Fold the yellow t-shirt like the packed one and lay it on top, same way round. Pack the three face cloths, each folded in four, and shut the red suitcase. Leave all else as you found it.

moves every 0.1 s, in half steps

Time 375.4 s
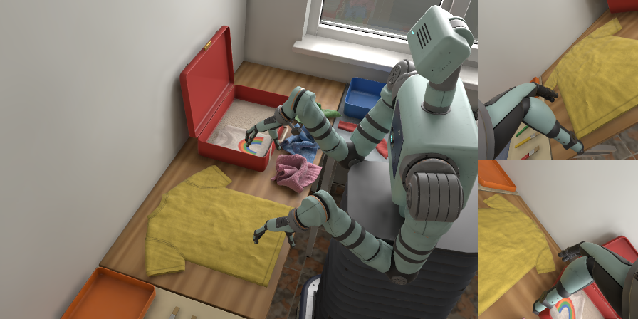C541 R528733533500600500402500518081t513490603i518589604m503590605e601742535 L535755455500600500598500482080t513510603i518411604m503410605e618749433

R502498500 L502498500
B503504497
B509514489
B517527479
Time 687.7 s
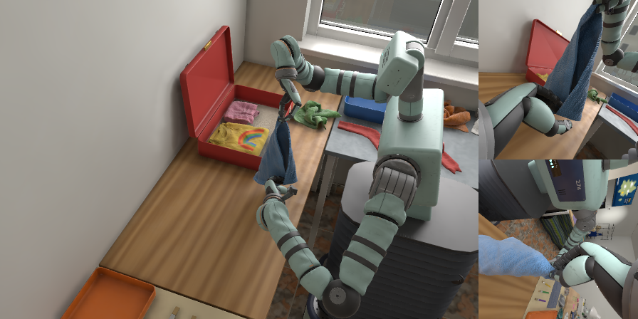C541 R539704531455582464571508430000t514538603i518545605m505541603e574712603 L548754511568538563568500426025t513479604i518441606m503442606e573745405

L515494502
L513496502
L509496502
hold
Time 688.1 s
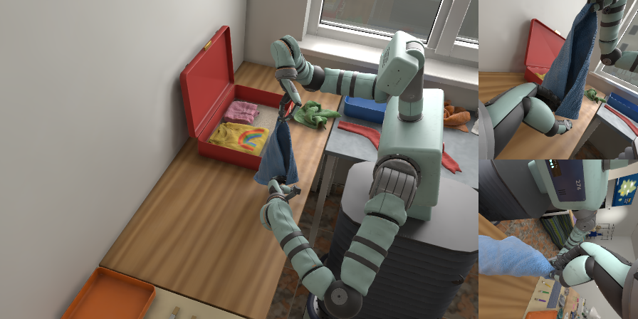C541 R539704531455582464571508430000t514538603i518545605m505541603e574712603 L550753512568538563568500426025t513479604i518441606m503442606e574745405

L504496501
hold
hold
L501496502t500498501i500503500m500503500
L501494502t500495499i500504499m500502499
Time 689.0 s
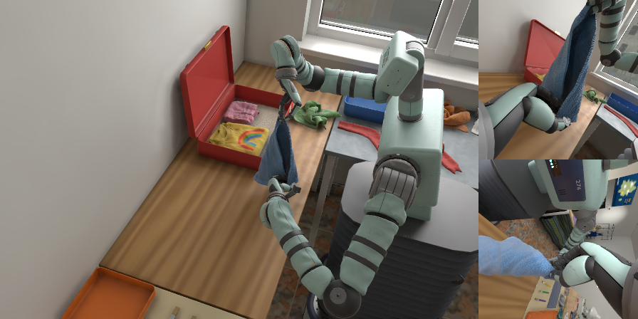C541 R539704531455582464571508430000t514538603i518545605m505541603e574712603 L550752512568538563568500426013t513474605i518448605m503448605e573745405

Lt500496500i500504500m500505500
Lt500494498i500504499m500502499
Lt501486496i499509497m500505498
Lt500497500i500505500m500505500
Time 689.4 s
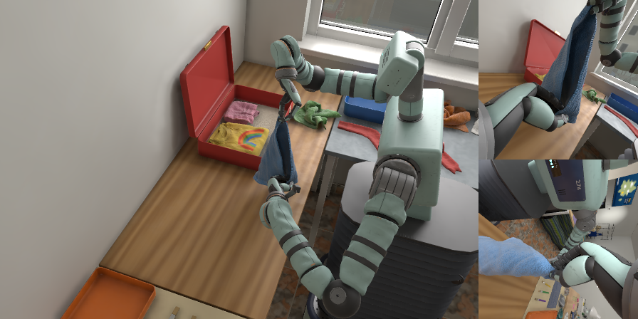C541 R539704531455582464571508430000t514538603i518545605m505541603e574712603 L549752512568538563568500426002t513468603i517453605m503452604e573745405

L501498504i500503501m500504501
Lt500504501i500498500m500503501
L502496501m500505500
Lm500506500
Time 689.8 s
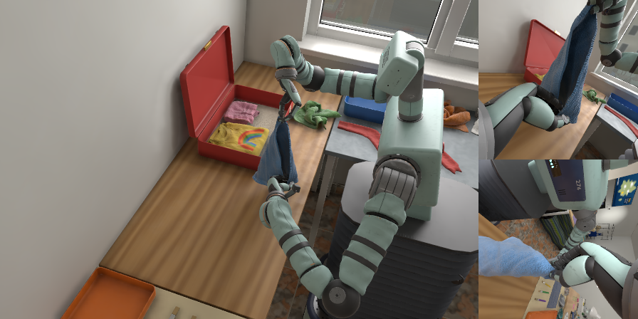C541 R539704531455582464571508430000t514538603i518545605m505541603e574712603 L549752513568538563568500426004t513471605i517452605m503457606e573745405

Lm500506500
Lt500491497i500505498m500502498
Lt502478492i499513495m501504496
Lt504469485i499519491m501508494
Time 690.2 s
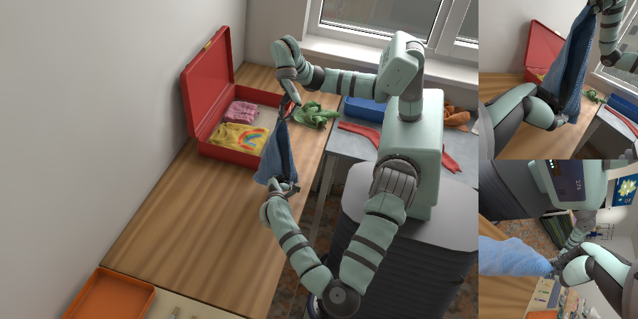C541 R539704531455582464571508430000t514538603i518545605m505541603e574712603 L549752512568538563568500426000t513468604i517454604m504459605e573745405

Lt504471484i499518491m501509494
Lt504472485
hold
Lt503472485
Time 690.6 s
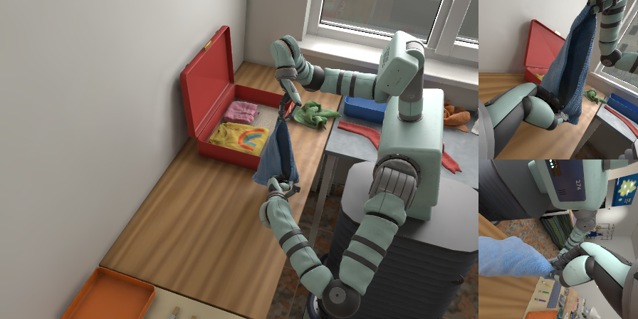C541 R539704531455582464571508430000t514538603i518545605m505541603e574712603 L549752512568538563568500426000t514467604i518454604m504460604e573745405

Lm501509495
hold
Li498519491m501509495
Lt504471485
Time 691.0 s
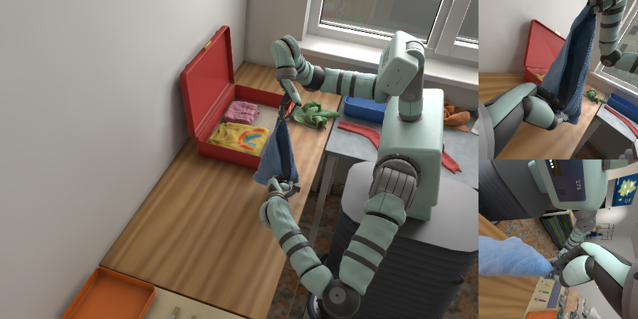C541 R539704531455582464571508430000t514538603i518545605m505541603e574712603 L549752512568538563568500426000t513467604i518455604m503461604e573745405

hold
Lm501509495
Lt503471484i498519490
hold
hold
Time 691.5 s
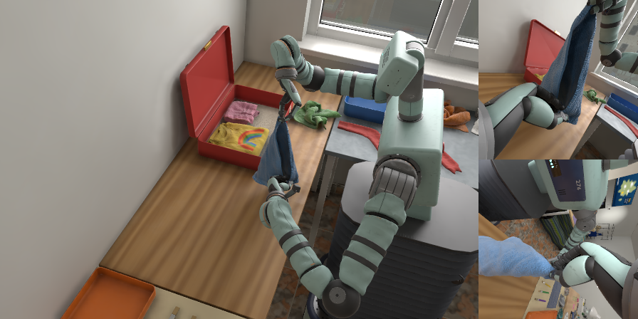C541 R539704531455582464571508430000t514538603i518545605m505541603e574712603 L549752512568538563568500426000t513466604i518455605m504461604e573745405

Li498520490
hold
hold
Lt503470484
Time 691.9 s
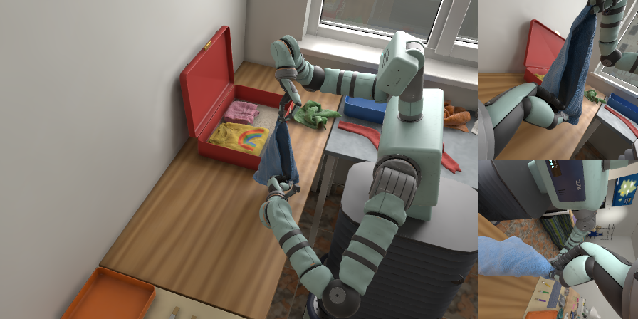C541 R539704531455582464571508430000t514538603i518545605m505541603e574712603 L549752512568538563568500426000t514467604i519455605m504461604e573745405

hold
hold
Lm500510494
hold
hold
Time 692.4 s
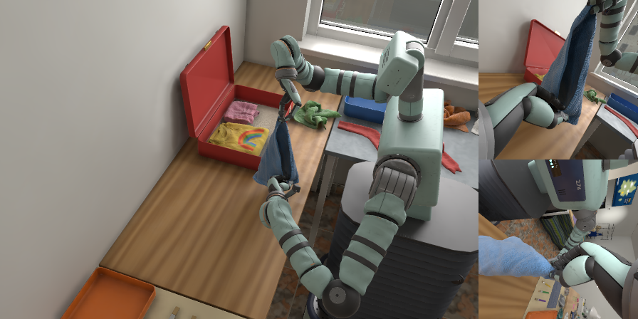C541 R539704531455582464571508430000t514538603i518545605m505541603e574712603 L549752512568538563568500426000t514467604i519455605m504461605e573745405

Re506474521
Re515444543
Re520430546
Re522426539
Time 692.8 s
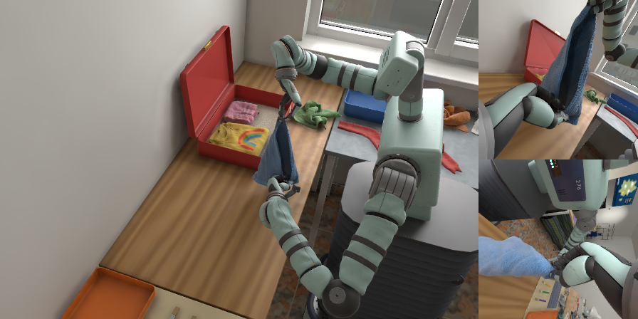C541 R539704531455582464571509430000t514538603i518545605m505541603e577702611 L549752513568538563568500426000t514467604i519455605m504461605e573745405

Re524422532
Re523422522
R502496501499502502500e522440516
R504498501498506507500e517474516
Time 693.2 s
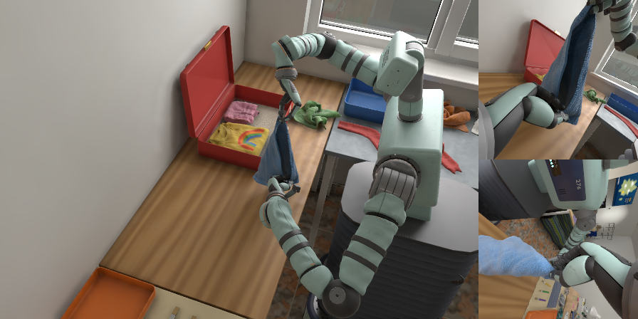C541 R539704531454581464570509429000t514538603i518545605m505541603e582686617 L549752512568538563568500426000t514467604i519455605m504461605e573745405

R507498502496510514500
R505498503493518519500 L502496499
R506500500492522521500 L500496500501500502500
R506500500490522524500 L499496498501502502500
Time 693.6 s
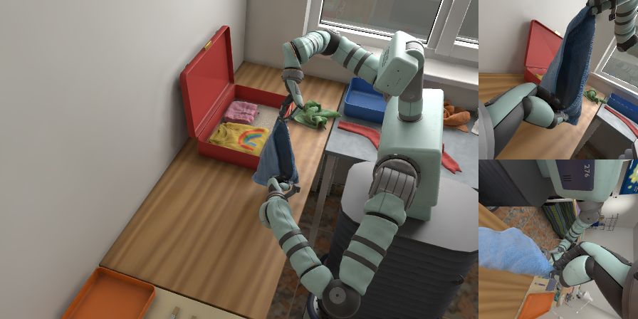C541 R539705531440573468559514421000t514538603i518545605m505541603e587686622 L549752512568538563568501426000t514467604i519455605m504461605e573745405

R505500503490522524500 L499494498501502502500
R505502503492522523500 L499494498
R504502501492520523500 L499494496
R504502501490520524500 L496494495501502502500
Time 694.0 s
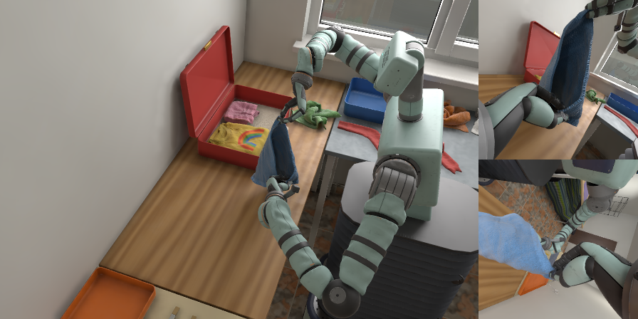C541 R539705531423558475542518411000t514538603i518545605m505541603e591686627 L548752512568538562567501426000t514467604i519455605m504461605e573745405

R504502501490522524500 L496494495
R504504501493522525500 L497494497
R502504501493522525500 L496494495501502502500
R502502501490522524500 L496492493
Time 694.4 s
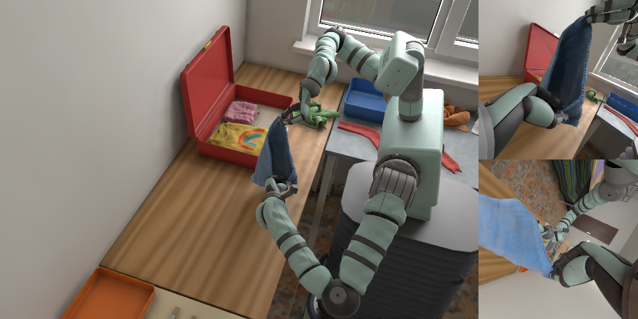C541 R539706532410542486524518404000t514538603i518545605m505541603e593688628 L547751510569539561566503425000t514467604i519455605m504461605e572744405

R502502501490522524500 L494492493
R502504501490522524500 L494492493
R501504502491522526500 L494492493501502502500
R501502502493524525500 L494492493
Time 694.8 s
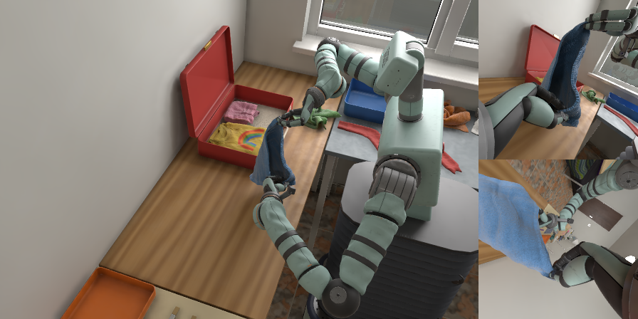C541 R539707532403525499505513401000t514538603i518545605m505540603e589699627 L545750509569539561565503424000t514467604i519455605m504461605e572744405

R501502502492524523500 L493490492
R500504500490522524500 L493490492501500502500
R501506502491522526500 L493490492501502502500
R501506502491522526500e486560469 L491490492
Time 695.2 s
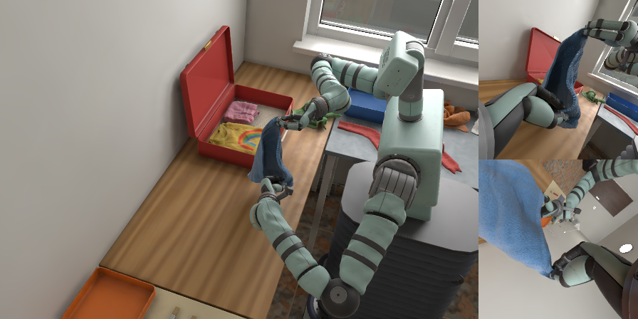C541 R538708533401507515485506401000t514538603i518545605m505540603e585713621 L543748507569540560564504424000t514467604i519455605m504461605e572743404

R501504502491524519500 L489490491499502502500
R501504502493526511500 L488490489499502504500
R499506502493528504500 L485486486501502504500
R497508505493532498500 L480484481501504504500
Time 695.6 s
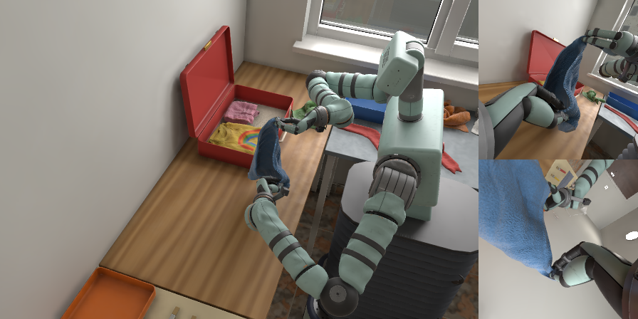C541 R537709534406500534466498406000t514538603i518545605m505540603e581724611 L540746504569541559563505423000t514467604i519455605m504461605e570741404

R496508507492532494500 L473480479501506504500
R496510507492532494500 L468478476502506506500
R495512510494532493500 L465476475502504506500
R495512510493532492500 L465474475500504506500
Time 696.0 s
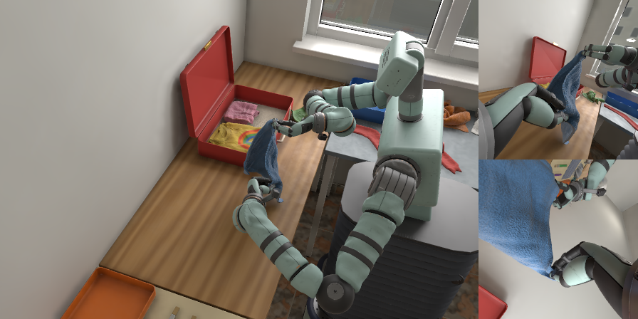C541 R536712536417507555444495417000t514538603i518545605m505540603e580736598 L532742498570543557560509420000t514467604i519456605m504461605e567738404

R494512508491532492500e503538441 L466474479499504504500
R493512506492532494500 L470476482501504504500
R493512504492530494500 L473476487502506506500
R493510504491530498500 L477478492502506506500
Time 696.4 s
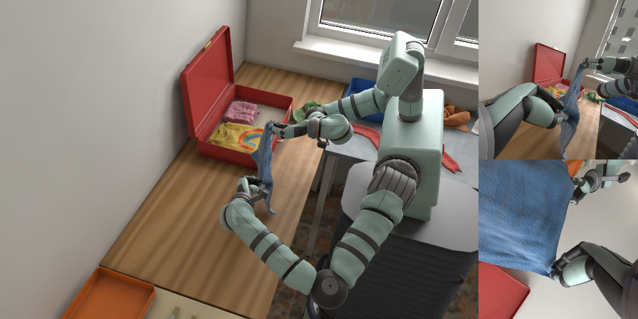C541 R534716538433516573426494433000t514538603i518545605m505540603e581745584 L525738494570545555556511418000t514467604i519456605m504461604e563735406

R492510502492532502500 L480478496501504504500
R492510502491532505500 L482478497499504504500e480498517
R492508502492532507500 L483478499500504506500e479504521
R492508502492530507500 L484478501502504506500e479504521
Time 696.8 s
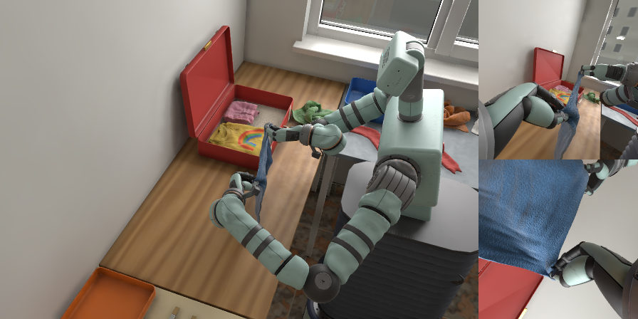C541 R532719539453519586412488454000t514538603i518545605m505540603e583749573 L520734493571548552553514416000t514467604i519456605m504462604e559734409

R494510502492530507500e500498466 L485478500502504506500e479500519
R494510502492532507500e496492468 L485478500502504506500e480494518
R492506502492532509500e498492467 L485478500501506504500e478490517
R492506502492530507500e500494465 L487478500499506504500e478490517
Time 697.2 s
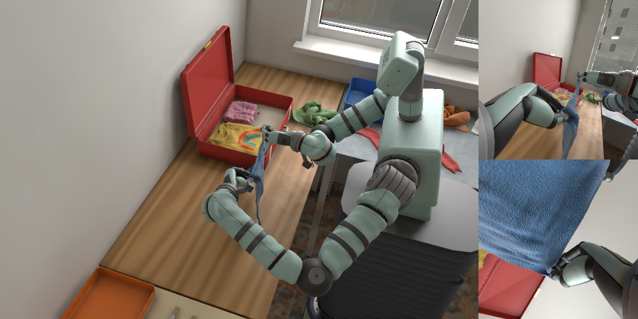C541 R531722540474523594404481478000t514538603i518545605m505540603e583749565 L516729492571549550549516414000t514467604i519456605m504462604e554733413

R493508504492530507500e502494464 L488478502500504506500
R493508504492530507500e501492462 L489478503502504506500
R492506502492528507500e502490466 L491480505501504504500e482500522
R497504503495522506500 L495484504501504504500e485506521
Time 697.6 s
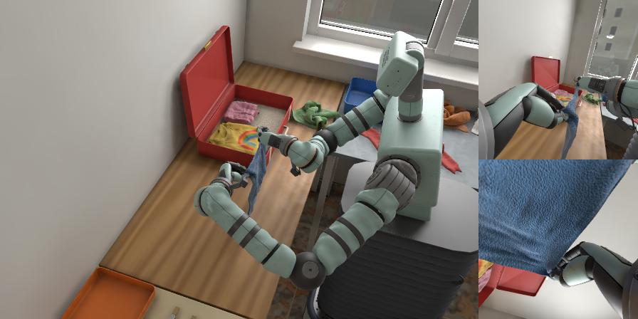C541 R529724540495529596403476502000t514538603i518545605m505540603e584747556 L513726493571552548545519413000t514467604i519456605m504462604e551732416

R501502502497512503500 L496488501e490506516
R501500502498504501500
hold
hold
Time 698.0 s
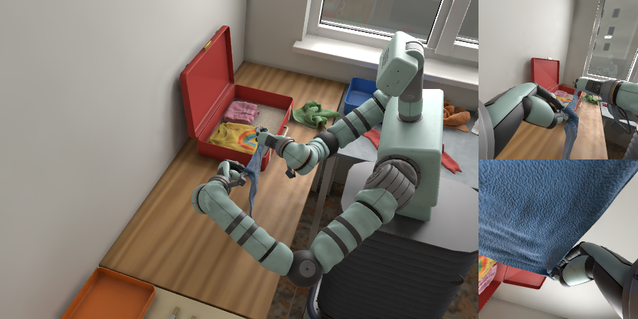C541 R529725540500530595404475508000t514538603i518545605m505540603e584747554 L512725493571552547544519412000t514467604i519456605m504462604e550733418

hold
hold
hold
hold
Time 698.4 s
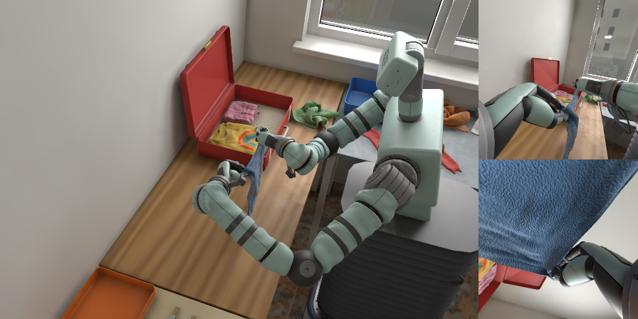C541 R529725540500530595404475508000t514538603i518545605m505540603e584747554 L512725493571552547544519412000t514467604i519456605m504462604e550733418

hold
hold
hold
hold
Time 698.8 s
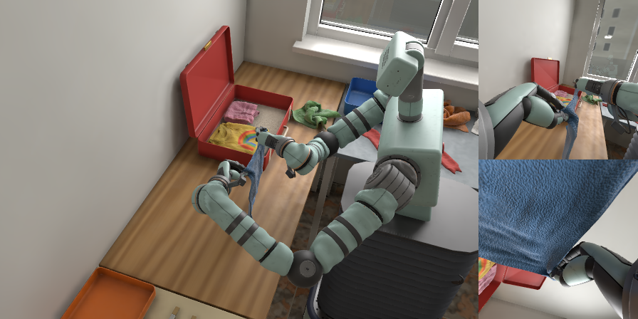C541 R529725540500530595404475508000t514538603i518545605m505540603e584747554 L512725493571552547544519412000t514467604i519456605m504462604e550733417

hold
hold
hold
hold
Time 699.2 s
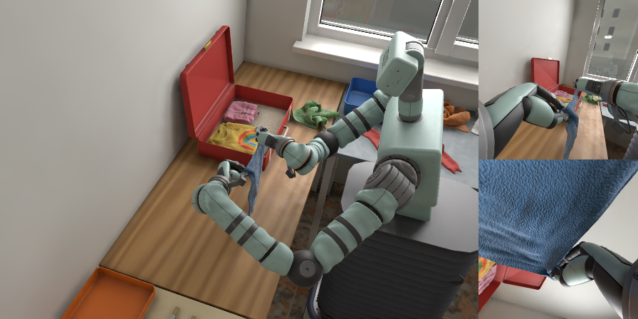C541 R529725540500530595404475508000t514538603i518545605m505540603e584747554 L512725493571552547544519412000t514467604i519456605m504462604e550733417

hold
hold
hold
hold
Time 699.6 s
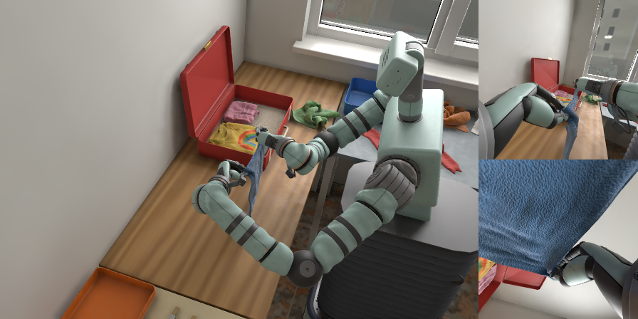C541 R529725540500530595404475508000t514538603i518545605m505540603e584747554 L512725493571552547544519412000t514467604i519456605m504462604e550733417

hold
hold
R505496503494498502500 L504496501495496506500
R505496503488496502500 L504494501493492511500
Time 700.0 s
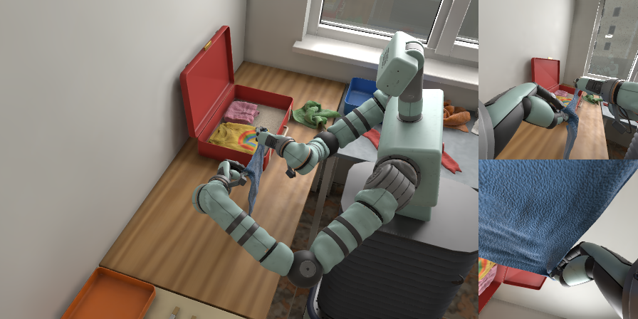C541 R529725540499532595404475507000t514538603i518545605m505540603e585747554 L512725493569554548545519413000t514467604i519456605m504462604e550732417

R505494503482494503500 L504494501490488516500
R503494503476492503500 L506494500487484521500
R503494503474490504500e497498509 L506494500486482523500
R505494503476490503500 L507494502486482523500
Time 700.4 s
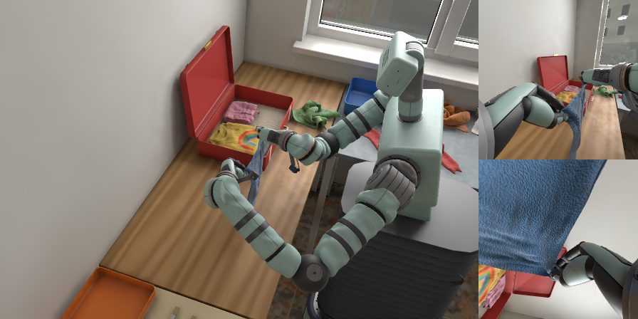C541 R529725540493547588404474506000t514538603i518545605m505540603e585748555 L512725493555568549552518417000t514467604i519456605m504462604e553730412

R505494503476490503500 L507494502488484522500
R505494503474490504500e497500511 L506494500487484521500
R503494503474490504500 L504494501485482521500
R503494503476492505500 L505494503486482523500
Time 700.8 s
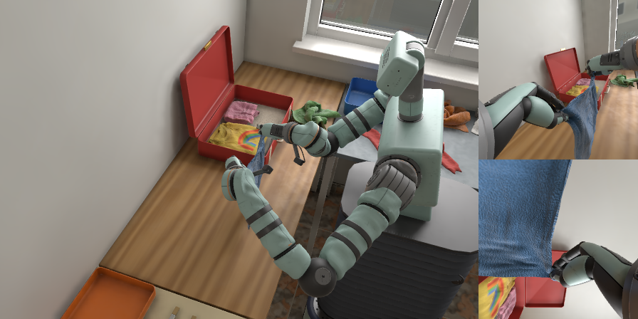C541 R529725540485563576404472504000t514538603i518545605m505540603e585748557 L512724493536580548560519422000t513467604i519456605m504462604e556727408

R504494505476492503500e496502516 L507494502486484523500
R506494505474490504500 L507496502485484521500
R503494503474490504500e496500520 L507496502487482521500
R503494503474490504500 L507494502488482522500t504470483
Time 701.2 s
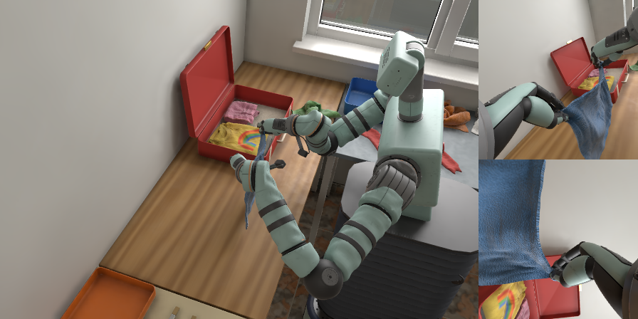C541 R529725541478576562404470502000t514538603i518545605m505540603e585749559 L512725493516589542566522429000t513467604i519456605m504462604e559724404

R506494505474490504500e495500525 L507496502486482523500
R506496505476490503500 L507496502485482521500
R504496505476490503500e493498531 L506496505485484521500e498488499
R502494506474490504500 L505496503485484521500
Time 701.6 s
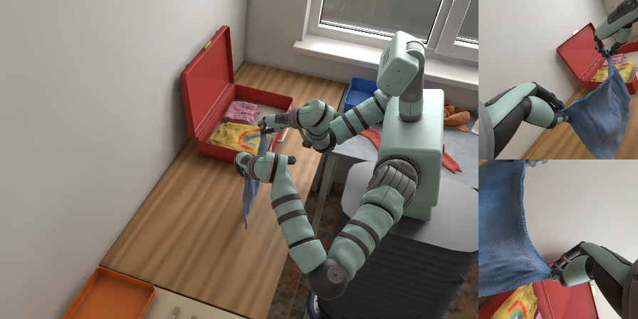C541 R529725541472585544405468501000t514538603i518545605m505541603e584749565 L512725493495594533572526435000t513467604i519456605m504462604e560720402

R504494505474490504500e492496542 L507496504486482523500
R505496503476490503500e490492551 L507496504486482523500
R504496505476492503500 L507496502485482521500
R504496505474492504500e495492554 L505498503485484521500
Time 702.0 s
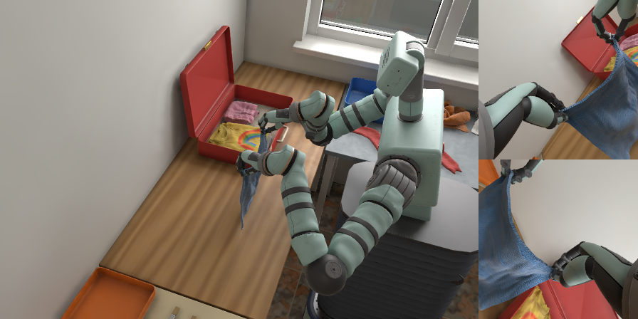C541 R529725541467591525406466500000t514538603i518545605m505541603e583749573 L513724493475595521575532442000t513467604i519456605m504462604e558716403

R503496503478492504500 L505498503489488518500
R503496503486494502500e498490540 L505496503493490512500
hold
R504496501498498501500 L504496501499498502500
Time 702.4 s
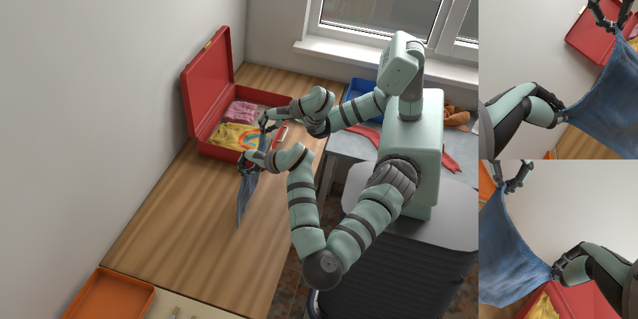C541 R529724541465593513407464500000t514538603i518545605m505541603e582747581 L513724493465593513576536446000t513467604i519456605m504462604e556715404

hold
hold
hold
hold
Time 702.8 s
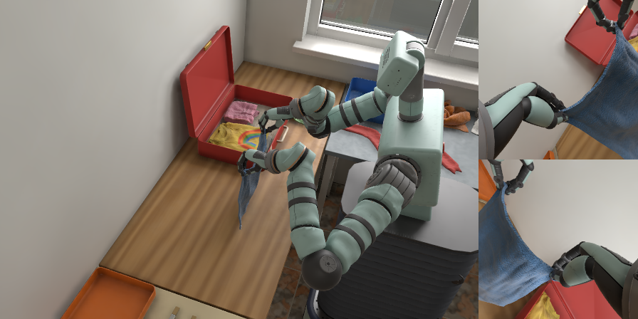C541 R529724541464593513407464500000t514538603i518545605m505541603e583747581 L513724493464592513576537446000t513466604i519456605m504462604e556715404

hold
hold
hold
hold
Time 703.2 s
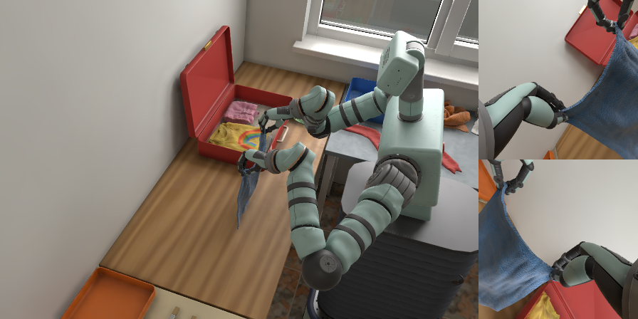C541 R529724541465593513407464500000t514538603i518545605m505541603e583747581 L513724493464592513576537446000t513466604i519456605m504462604e556715404

hold
hold
hold
hold
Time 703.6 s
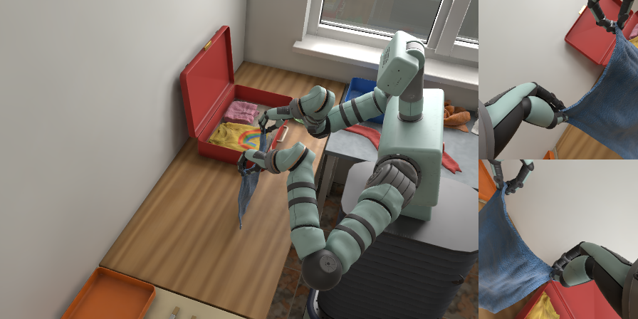C541 R529724541465593513407464500000t514538603i518545605m505541603e583747581 L513724493464593513576537446000t513466604i519456605m504462604e556715404

R502500501496506499500 L502500499501496496500
R501506502493514496500 L499504496500490494500
R501512504490522495500 L496512495502484491500
R499518504489526493500e507514469 L496518495502482487500
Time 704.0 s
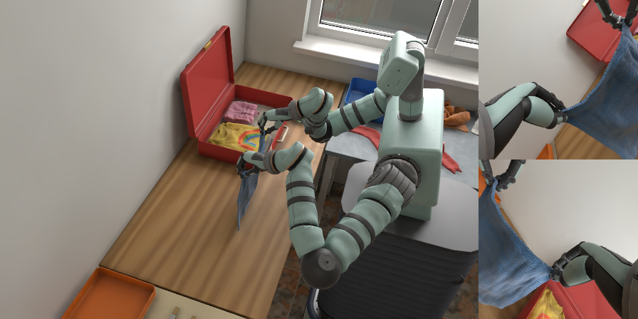C541 R529726541468594511406467511000t514538603i518545605m505541603e584750576 L512726492468594511581533452000t513466604i519456605m504462604e555714405

R493524504489524491500e502504491 L491524498502482487500
R485528507489518493500 L484528503501484489500
R478530509494514493500 L477530507499486490500
R472530513496510493500 L471530509500490492500
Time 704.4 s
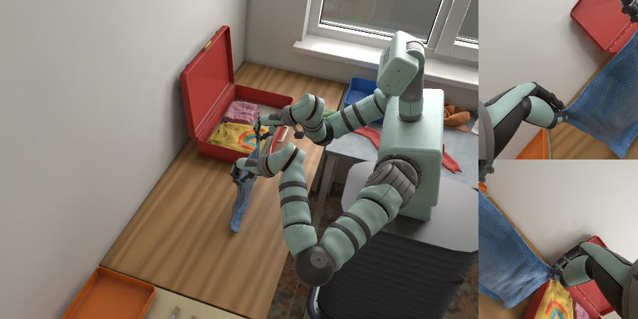C541 R526733542476597509407474527000t514538603i518545605m505540603e584751576 L508733492476597508589526463000t513466604i519456605m504462604e552717409

R468528512 L468528512501494496500
R466524512498500499500e484466563 L467524514499496498500
R465522517498500499500e480458567 L465520515499496498500
R465520517498500499500e486464550 L463520515499498498500
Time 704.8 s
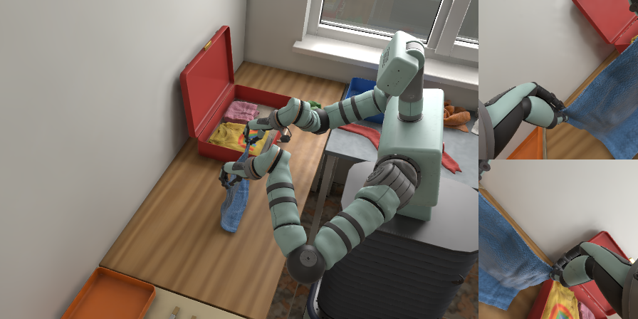C541 R518740545479597508407477529000t514538603i518545605m505540603e581745587 L500740495479597507592522467000t513466604i519456605m504462604e549723414

R465520517 L464522513499498498500
R465520515498498499500e497488518 L466522512
R469526514499498498500 L469524514500500500500
R471528513500498500500 L469526514500502500500
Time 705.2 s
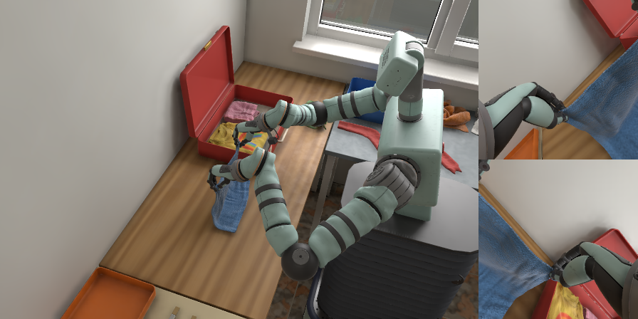C541 R509746548480598507406479528000t514538603i518545605m505540603e580742591 L492746498480598507592521467000t513466604i519456605m504462604e546728419

R471528513500498500500 L471528513
R471528513500498500500 L472530513499502502500
R470528511500496500500 L470530511499502502500
R472530511 L470528511500502500500
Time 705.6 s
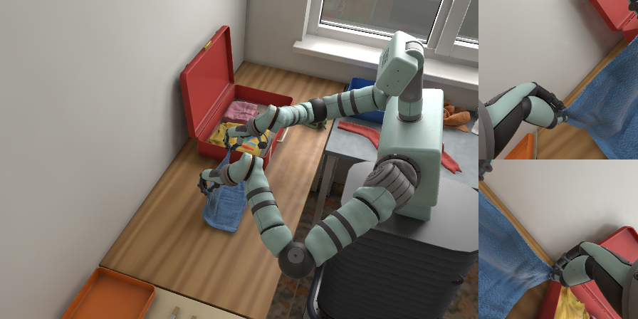C541 R502753550481598508406480526000t514538603i518545605m505540603e580740594 L484753500480598507591521465000t513466604i519456605m504462604e546732423

R472530513499498502500 L472528511500502500500
R472530513499498502500 L472530511499502502500
R474530512500496500500 L472530513499504502500
R472530513 L472530513
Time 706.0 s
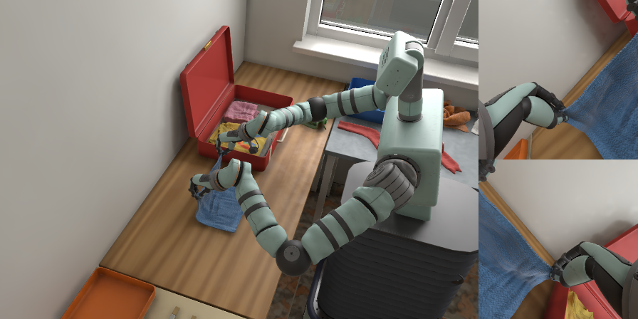C541 R495761553481598507405479525000t514538603i518545605m505540603e580739594 L477761503480598506591521463000t513466604i519456605m504462604e545736428

R472530511500498500500 L474530510500502500500
R476530509501496502500 L474530510
R482524510 L480524508501502502500
R488516508 L488516508
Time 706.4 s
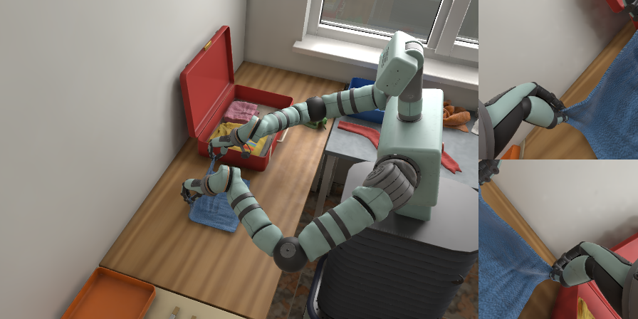C541 R489768555480598507405479522000t514538603i518545605m505541603e579738593 L471768505480598507590521462000t513466604i519456605m504462604e544738432

R495506504 L495506504
hold
hold
hold
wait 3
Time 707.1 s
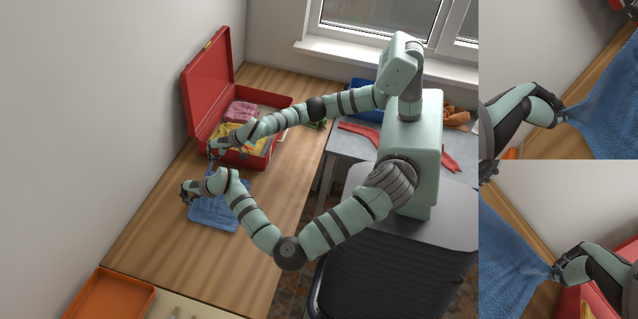C541 R488769555480598507405479522000t514538603i518545605m505540603e579738593 L470769505480598507590521462000t513466604i519456605m504462604e544739433

R512496498501500502500e502498506 L511496497501500502500
R521498494501498504500 L523496493501500504500
R531498491502498506500 L532496488502500508500
R538498488503498510500 L540498486503498510500
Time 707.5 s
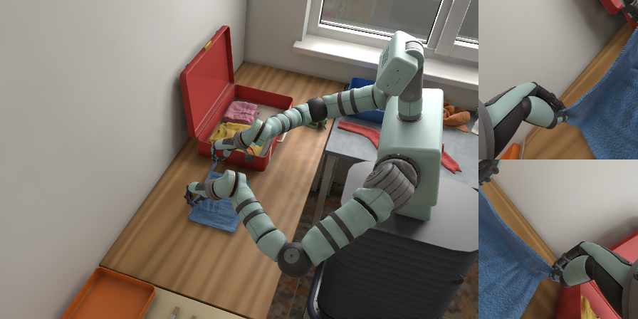C541 R492769554476597508406475521000t514538603i518545605m505540603e581740595 L475769503476597508589525462000t513466604i519456605m504462604e546740429

R540500486503498511500 L542500485503498511500
R538502487503500510500 L542502485503498511500
R536506489503500511500 L542506485503498510500
R536508489502500514500 L540508486503496511500
